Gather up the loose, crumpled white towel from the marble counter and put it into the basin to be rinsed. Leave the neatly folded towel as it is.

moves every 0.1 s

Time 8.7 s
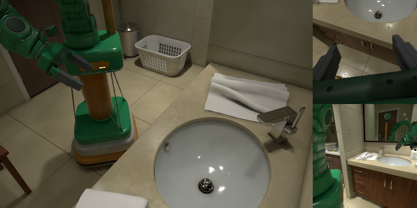C540 R442598399578562493493498400094e365512448

hold
R504501502
R509501504
R520502507500500501500
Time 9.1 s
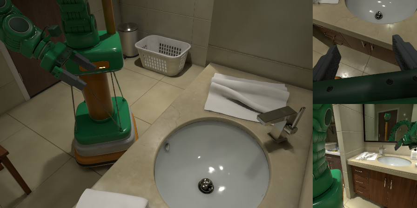C540 R445598400578562493493498400094e366512449

R531503512
R542504516500501502500
R550505518
R554505521501501502500
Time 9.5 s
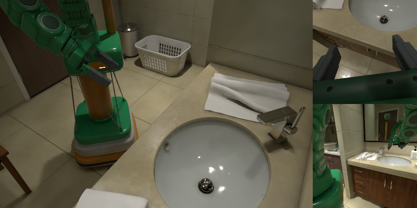C540 R464601407576564493492498400094e378511448

R555506521501501502500
R555506520500501502500
R555506520500501501500
R555507520500502501500
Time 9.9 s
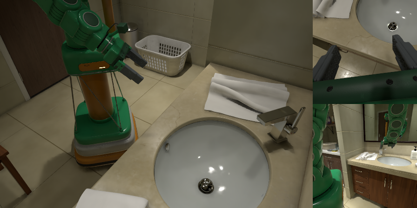C540 R485603414574567493492499400094e396511448

R555508521500502502500
R555509521
R555509521500501501500
R555510520500501502500
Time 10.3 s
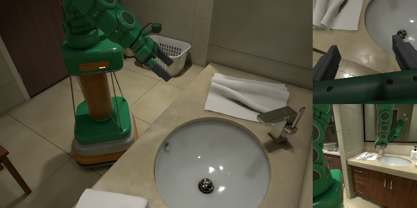C540 R512608424572569492490499401094e417513448

R555510521500501502500
R555511520500502501500
R555512520500502501500
R554513520500501501500
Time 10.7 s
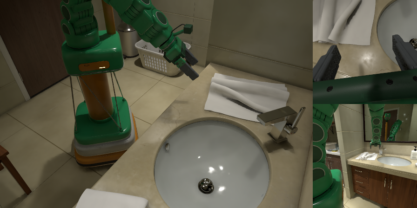C540 R532612432569572492489500401094e441516451

R554514519500501501500
R554515519500502501500
R553517517500502501500
R553519518499502501500
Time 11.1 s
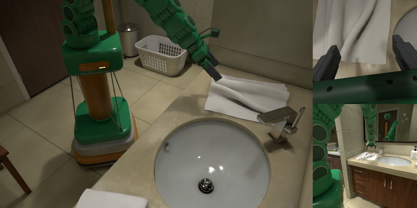C540 R558621441567574492487501401094e467520458

R552520517499502501500
R552523516500501501500
R549526516500501501500
R547529514
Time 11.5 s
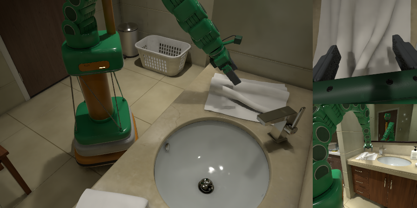C540 R580632448564576491486500401094e492528468

R543532512499501500500
R534534509
R525530504500501499500
R515526502
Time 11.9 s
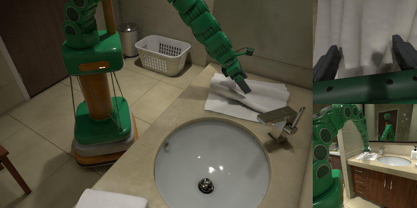C540 R592644451563577491485500401094e508542473

R509518499
R505510499
R502504499
hold
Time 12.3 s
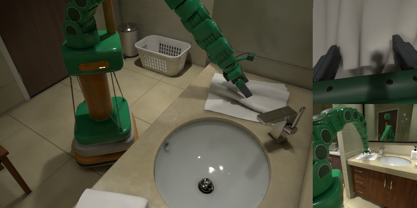C540 R595650451564576491485500401094e510548472

hold
hold
R500501500
R500504500
R501505500
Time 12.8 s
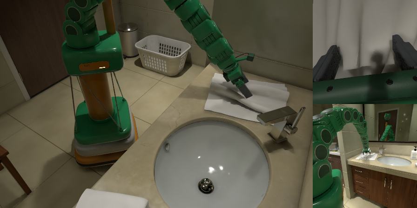C540 R595650451564576491485500401094e510548472

R501506499
R501506499
R501505500
R501505500
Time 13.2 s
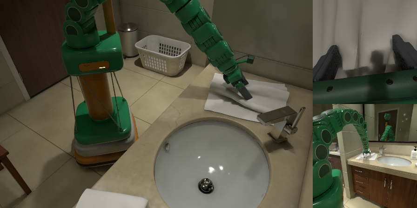C540 R596653451564576491485500401094e511551472

R501505500
R501506500
R501506500
R501506500
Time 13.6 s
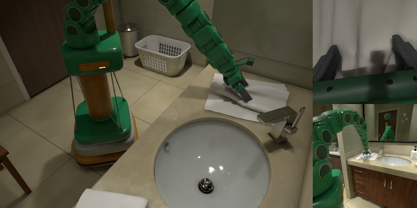C540 R596655451564576491485501401094e511553472

R500499500
hold
hold
hold
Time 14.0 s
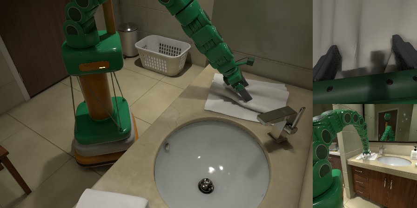C540 R596654451564576491485501401094e511552472

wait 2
R500500500499500500490
R500500500499500500490
R500501500499500500490
R500501500499500500490
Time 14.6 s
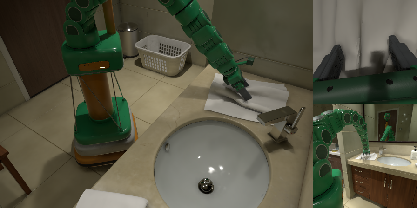C540 R596654451564576491485501401082e511553472

R500500500499500500490
R500500499499500501490
R500501499499500501490
R500501500500500500460
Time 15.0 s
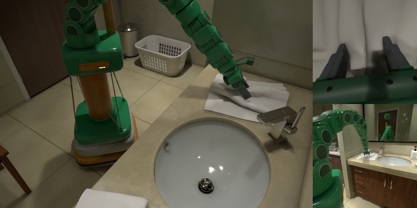C540 R596654451564576490485500401062e511552472

R500500500500500500460
R500500499499500500460
R500500499499500500466
hold
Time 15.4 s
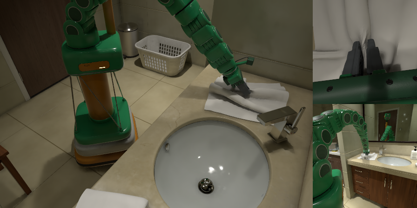C540 R596654451564576491485500401009e511552472

hold
R500501500
hold
hold
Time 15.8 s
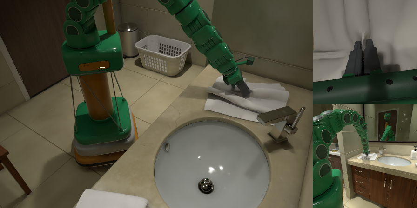C540 R596654451564576490485500401008e511552472

R500494500
R500485500
R499471499
R496458497499500500500
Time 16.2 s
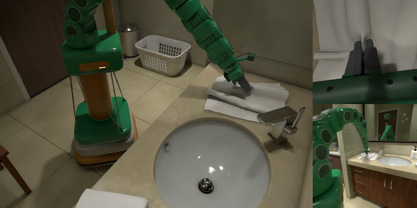C540 R596648451564576490485500401008e510546473

R492449495498500499500
R489444492
R485446489499500499500
R481448486498500500500
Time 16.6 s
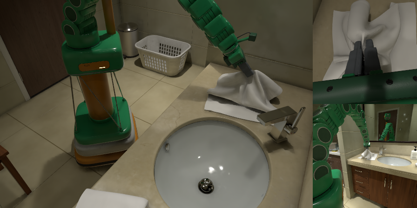C540 R591626448565575487484497401008e503528477

R478449483498501500500
R475452480498501500500
R472454477499500499500
R470459474498500499500
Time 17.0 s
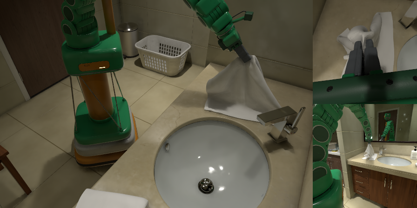C540 R580606440566574484483494402008e492513478

R469461470
R469465467498500500500
R471473467498500500500
R475479469498500499500
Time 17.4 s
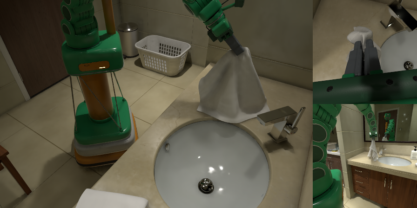C540 R568593428566573482483492402008e479504473

R483486476
R490492484499501500500
R496496493
R499499498499500500500
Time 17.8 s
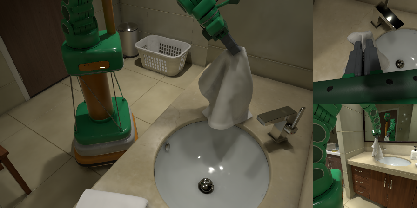C540 R562589419566572481482491402007e475502469

hold
R500499501
hold
hold
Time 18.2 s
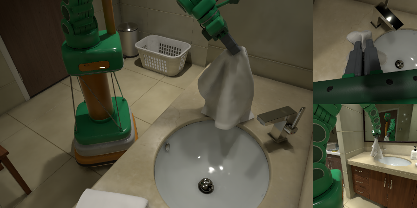C540 R562588419567572481482490402007e475502469

R497500493
R494499485500501500500
R490498472500502500500
R486499460499502501500
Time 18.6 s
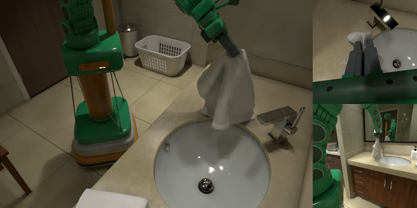C540 R559588413566572480481491402007e474503466

R482500451499502501500
R481501447500503500500
R481506447500503500500
R481511447499504501500
